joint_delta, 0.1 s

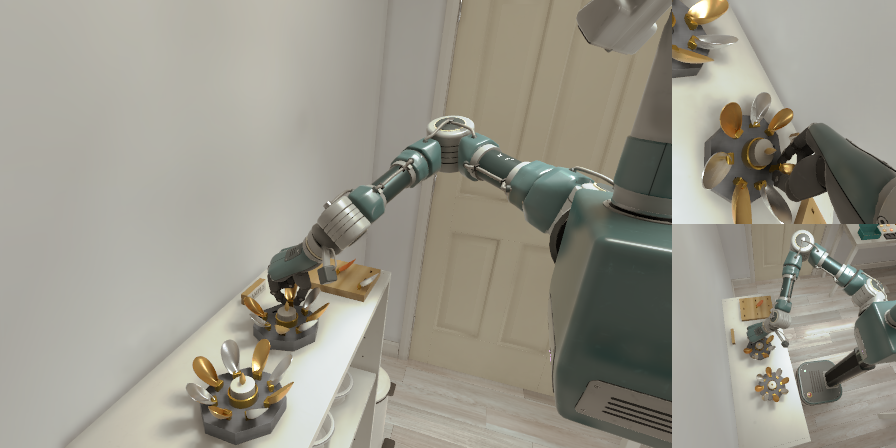R joints 105 42 -118 116 49 -64 62, 546 -119 47, 8 -31 -95, 94 34 -3, 2, tips 17 35 123, 17 58 125, 7 45 63, -10 43 56, -22 42 51. Torso joints 847. Camera 192 500 490, 37 -86 -36, -91 -41 6

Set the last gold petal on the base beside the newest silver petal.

R499500500500499500500498t502514495i502485494m500500500r500500500l500500500
